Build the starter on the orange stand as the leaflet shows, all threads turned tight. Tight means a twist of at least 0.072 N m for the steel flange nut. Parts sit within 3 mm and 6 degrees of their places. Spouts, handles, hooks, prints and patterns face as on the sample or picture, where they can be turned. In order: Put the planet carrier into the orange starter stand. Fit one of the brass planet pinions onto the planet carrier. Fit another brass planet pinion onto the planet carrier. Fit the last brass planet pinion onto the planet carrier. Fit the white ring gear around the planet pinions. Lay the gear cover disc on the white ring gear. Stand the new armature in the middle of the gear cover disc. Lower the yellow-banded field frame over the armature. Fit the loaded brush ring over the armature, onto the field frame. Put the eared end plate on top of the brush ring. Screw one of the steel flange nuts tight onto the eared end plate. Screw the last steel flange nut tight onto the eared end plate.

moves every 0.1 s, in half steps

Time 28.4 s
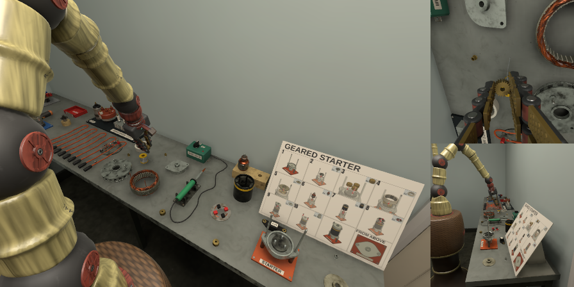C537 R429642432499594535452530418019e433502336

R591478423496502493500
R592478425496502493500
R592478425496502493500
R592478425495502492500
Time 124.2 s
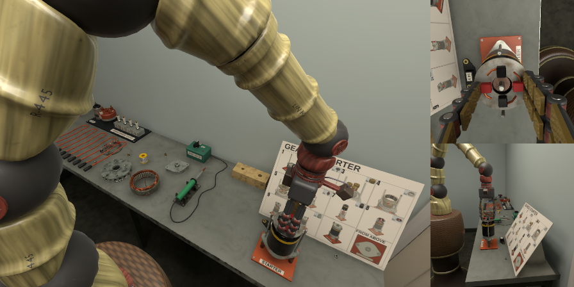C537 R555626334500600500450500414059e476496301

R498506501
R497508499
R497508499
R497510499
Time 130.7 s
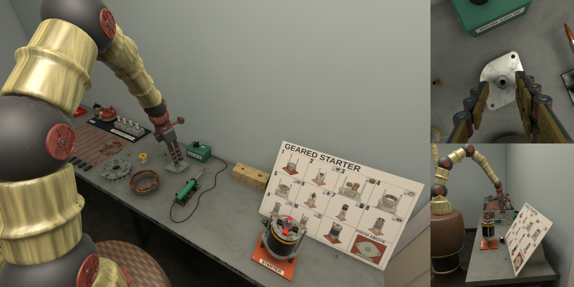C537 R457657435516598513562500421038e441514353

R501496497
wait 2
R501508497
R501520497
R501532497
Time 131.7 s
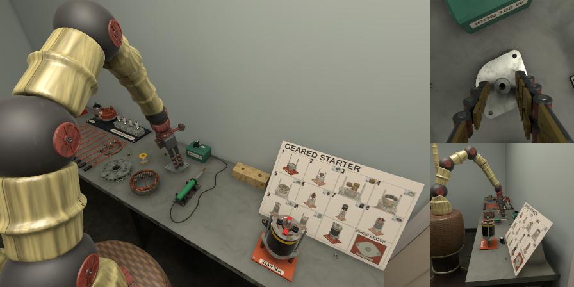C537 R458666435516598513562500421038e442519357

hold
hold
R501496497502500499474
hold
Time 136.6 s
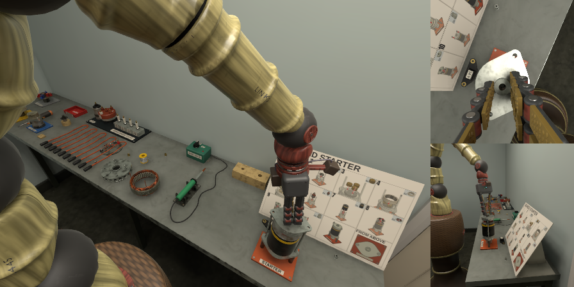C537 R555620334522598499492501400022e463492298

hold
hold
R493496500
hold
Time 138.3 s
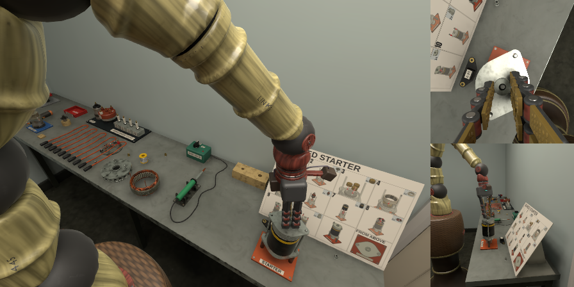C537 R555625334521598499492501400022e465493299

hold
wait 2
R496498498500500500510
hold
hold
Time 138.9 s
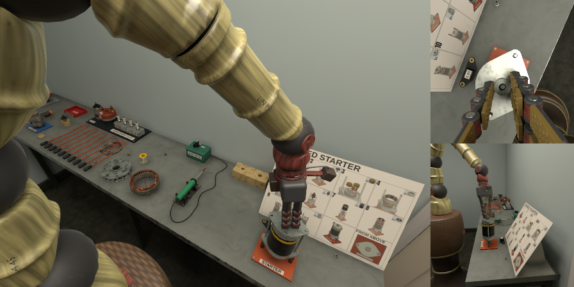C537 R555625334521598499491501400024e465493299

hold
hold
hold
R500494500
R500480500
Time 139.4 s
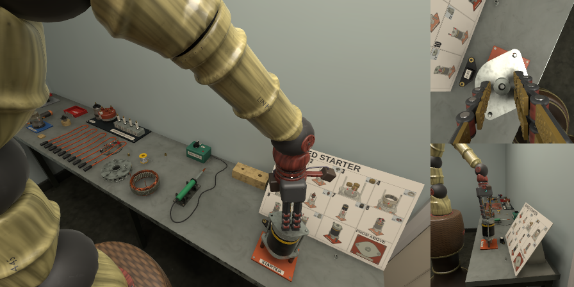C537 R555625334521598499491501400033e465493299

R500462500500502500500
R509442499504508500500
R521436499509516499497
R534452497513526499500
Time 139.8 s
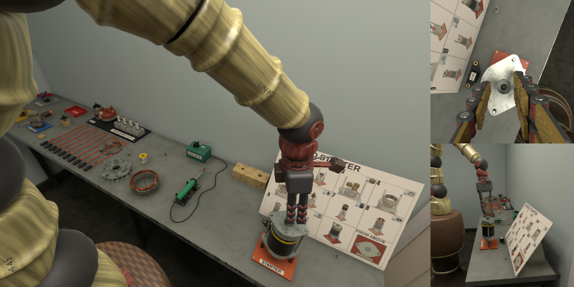C537 R556617334521598500488503401033e462491297

R544480498513532499496
R551504498515534497500
R551516498516536495500
R548520498517536494500
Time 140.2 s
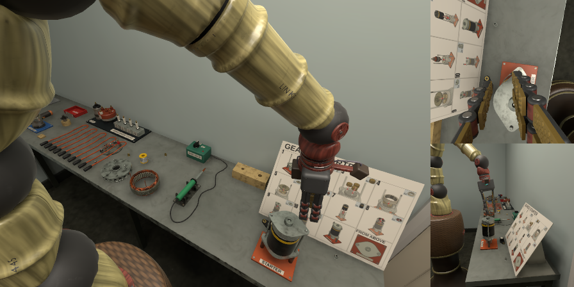C537 R567615334523597506464514408029e468493297

R546518497518534491497
R546518497518534491500
R546520497516536492500
R547522499516536495500
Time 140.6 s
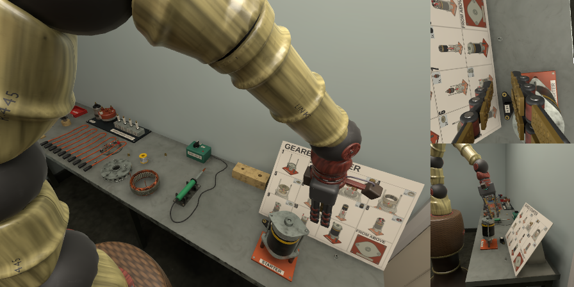C537 R577620333529595511443527422026e474496298

R547524499514536496496
R548526498513536499500
R548526498512536500500
R548530498511536502500
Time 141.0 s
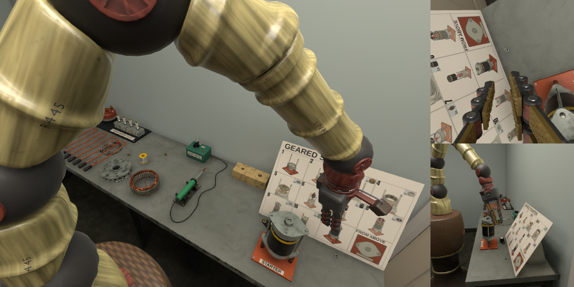C537 R587626333533594512426533442022e483500300

R548536498511536502497
R548544498509534506500
R544550498506534510500
R540554496504532517500
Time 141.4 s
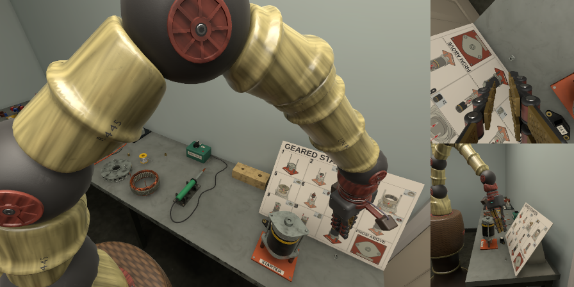C537 R596633333531594510414533461019e495508302

R536558496500528522500
R528562496497524528500
R521570499495520529497
R516576499494516528500
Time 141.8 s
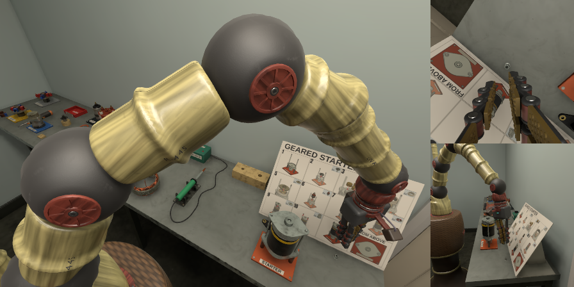C537 R604648333513599504403514480019e511521306

R511580498495512525500
R503564498496508517500
R499544498
R497518499498500501500
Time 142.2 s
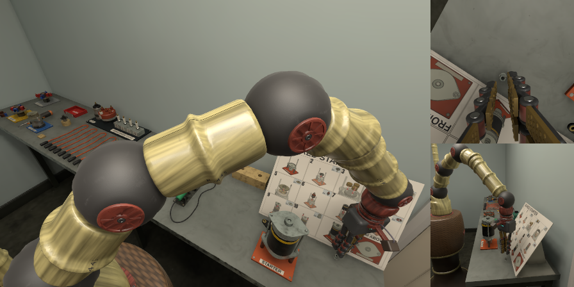C537 R606662332500600500401500485016e522533309

hold
hold
R497498499
hold
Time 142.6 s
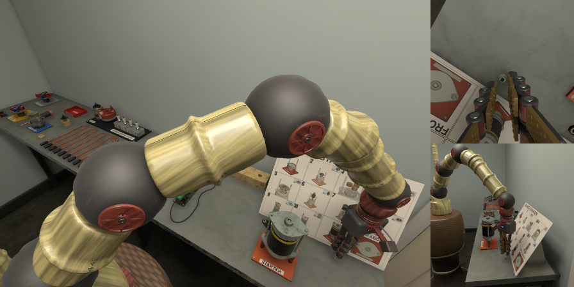C537 R606663332500600500401500485016e523534309

hold
hold
R497506499502502499500
R497518499502504499500
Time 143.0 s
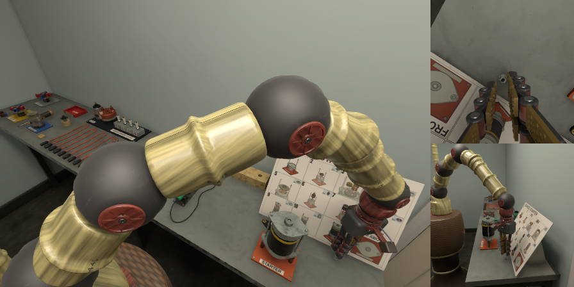C537 R606664332500600500401500486016e523534309

R496528498
R497530499
R497526499
R497520499
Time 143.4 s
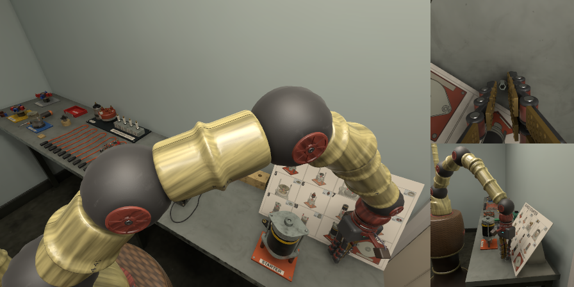C537 R606671332500600500401500487016e525538309

R497510499
hold
hold
R497494499499500498484
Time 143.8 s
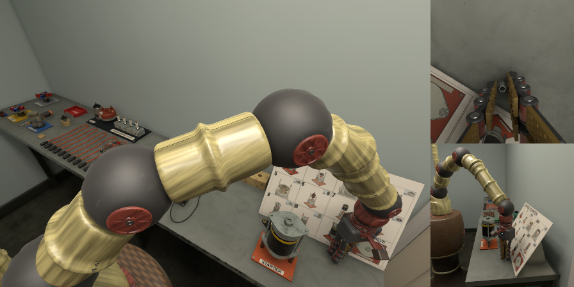C537 R606672332500600500401500487016e525539309

hold
hold
hold
hold
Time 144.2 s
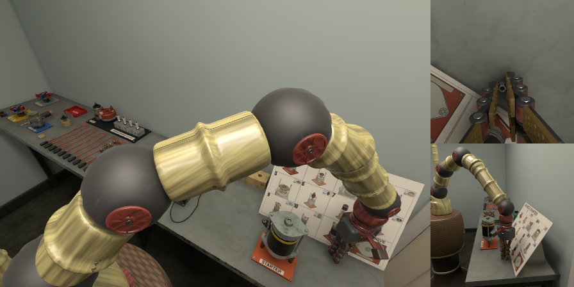C537 R606672332501600500401501487008e525539310

hold
hold
hold
hold
hold
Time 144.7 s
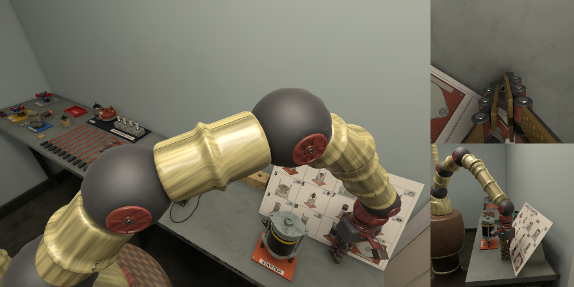C537 R606672332501600500401500487006e525539310

R497478499
R497456499502500499500
R496424500503498491500
R491404501505494485500
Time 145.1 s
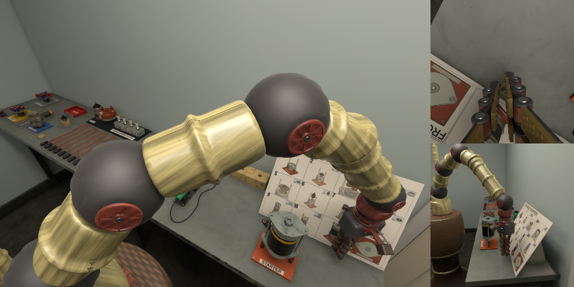C537 R606663332505600502401505486006e522533309

R485396503505490475500
R478404502507486470500
R469416503506480468500
R467420504505474471500
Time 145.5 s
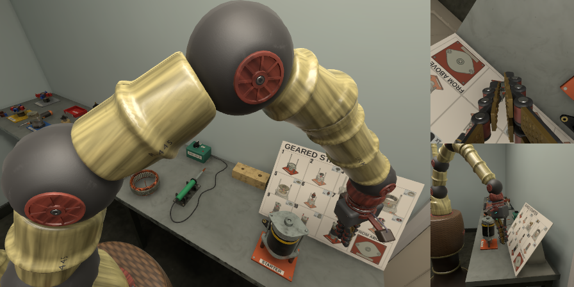C537 R601644333525597507407526476006e506516305

R458426505499470477500
R453430504496466483500
R447438506491464489500
R447444506490464495500
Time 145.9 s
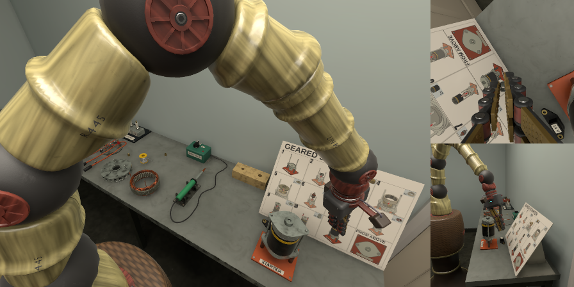C537 R593633334533594511417535456006e490505301

R445452507489464498500
R444458505489462498500
R442464506487462499500
R442466506487462499500
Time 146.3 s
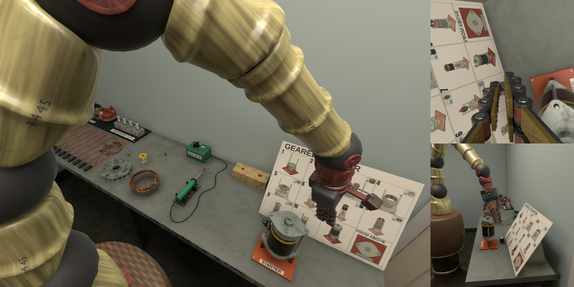C537 R581624335533594512435532431006e479499299

R442470506489462498500
R442472506489460498500
R444472505487462501500
R446472504487464506500
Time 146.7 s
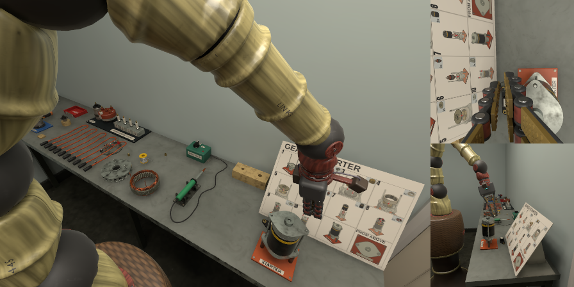C537 R571619337531594513453527416006e469495297

R447474506488464510500
R447476506487464513500
R448476505485464514500
R448478505485466517500
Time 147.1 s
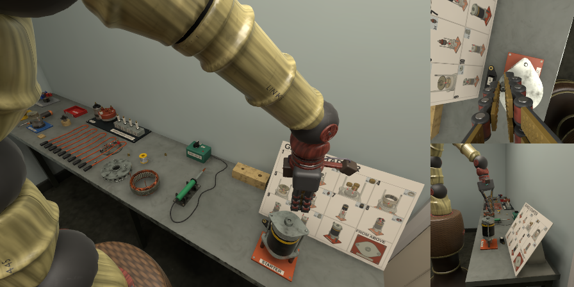C537 R559614338520598509478514404006e464492297

R448476505486466519500
R448480505487466518500
R449488502489464516500
R449500502491464515500
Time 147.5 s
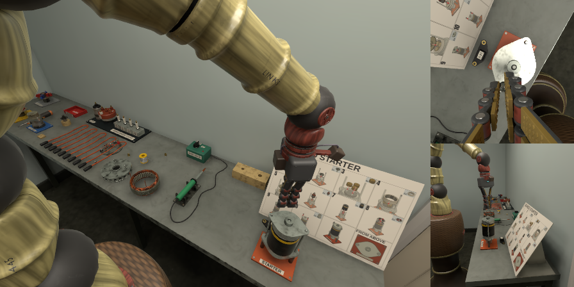C537 R549611339507600504501504400006e462491297

R454526503493470514500
R464550504493478512500
R479556501495486508500
R491544501
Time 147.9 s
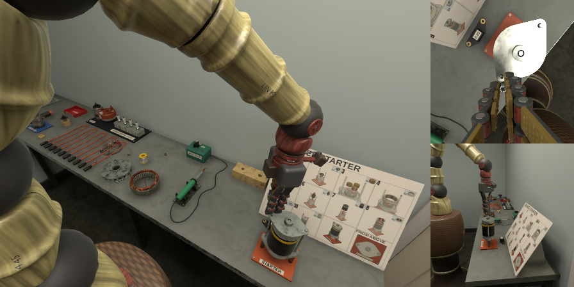C537 R544620339500600500515500401006e466493300

R496522498
hold
hold
hold
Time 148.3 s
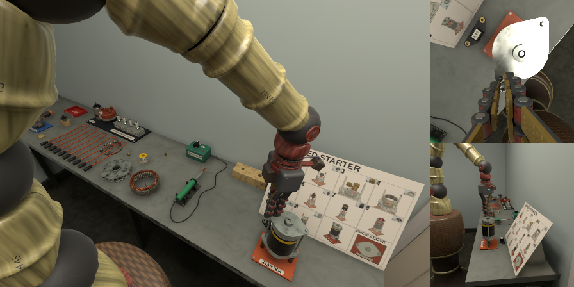C537 R543623339500600500515500401006e467494300

hold
R501498502
R504500502
R505500504
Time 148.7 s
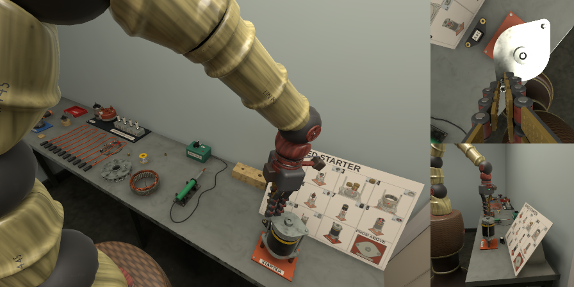C537 R544623340500600500515500401006e467494301

R505502504
R502502503502500499500
R500504500
R499504498
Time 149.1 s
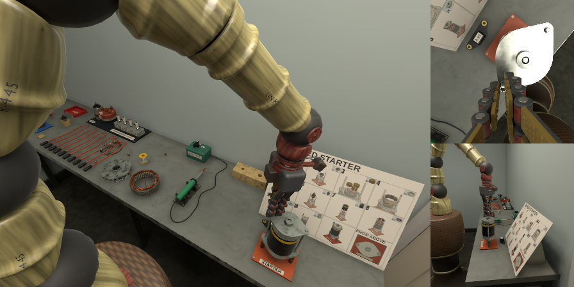C537 R545624340500600501515501401006e469495301

R496504498
R497496499504500500500
hold
hold
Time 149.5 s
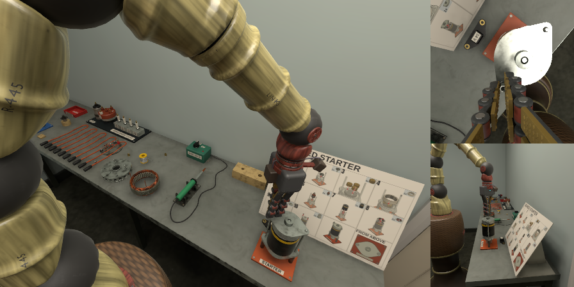C537 R545625340499600500515500401006e469495302

R497494499
hold
hold
hold
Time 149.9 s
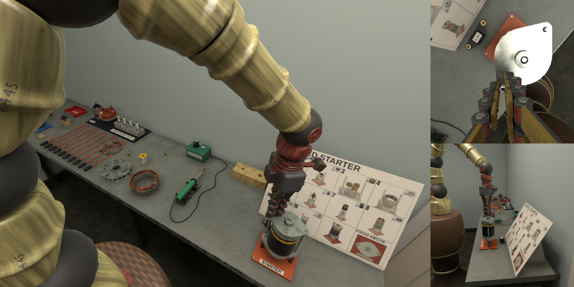C537 R545624340500600500515501401006e469495301

R497498502
hold
hold
R495498503
hold
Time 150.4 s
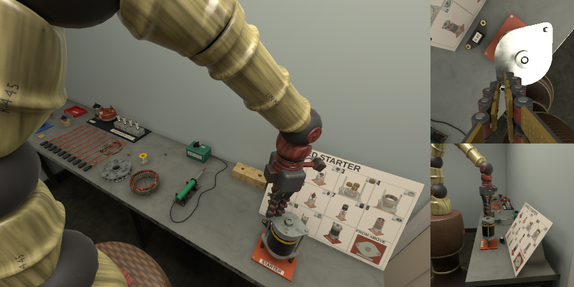C537 R545624340500600500515500401006e469495302

R495500503
R497502502
R497504502
R497496499500500500500
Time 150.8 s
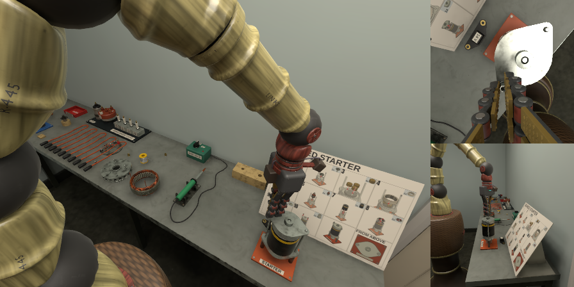C537 R545625340500600500515500401006e469495302

R496498500
hold
hold
hold
hold
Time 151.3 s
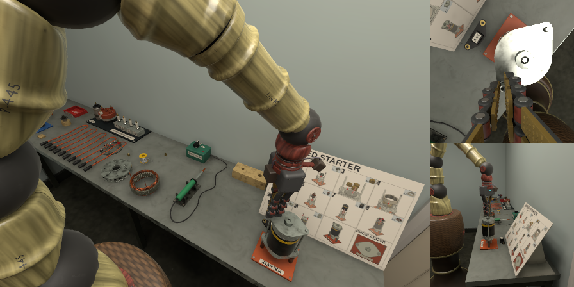C537 R545625340500600500515500401006e469495302

R495498503503544501500
R497498502503590501500
R497498502503616501500
R497498502500618500500
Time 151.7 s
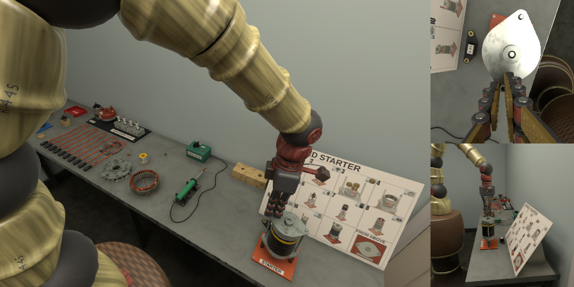C537 R545625340500600501477500403006e469495302

R495498503500618500500
R495498503500616500500
R495498503503616501500
R495498503503618501500
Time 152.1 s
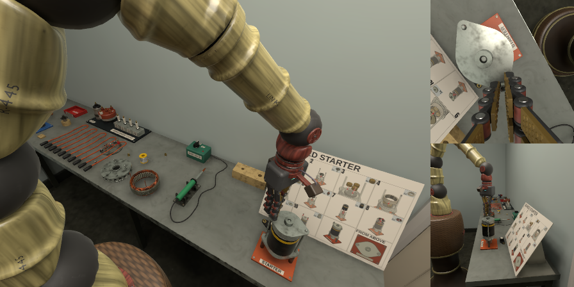C537 R545625340500600500414500449006e469495302

R494498502501618502500
R494498502501618502500
R494498502500618500500
R494498502500618500500
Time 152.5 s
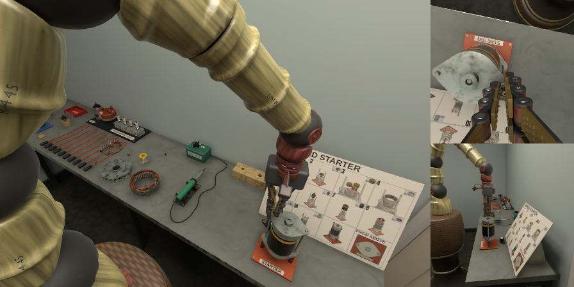C537 R545625340500600500407500538006e469495302

R494498502503618501500
R494498502503618501500
R492498503501618502500
R493498504501618502500
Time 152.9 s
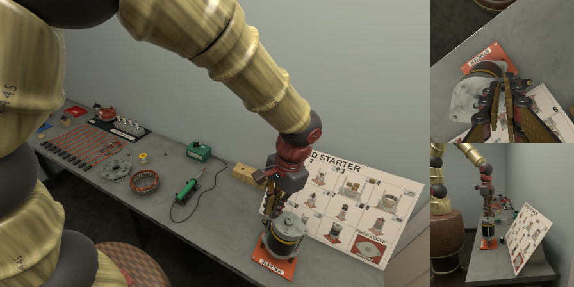C537 R545625339500600500464500593006e469495302

R493498504500618500500
R493498504502616499500
R493498504502616499500
R493498504503618501500
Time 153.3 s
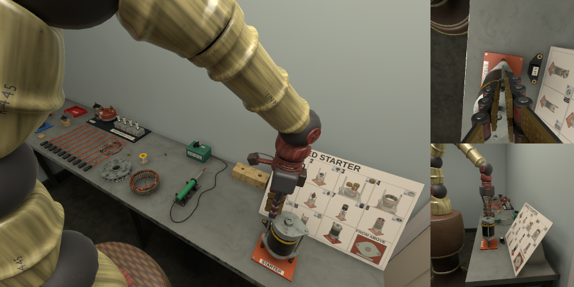C537 R545625339500600499542500591006e469495302

R493498504503618501500
R493498504503618501500
R493498504503618501500
R493498504501618502500
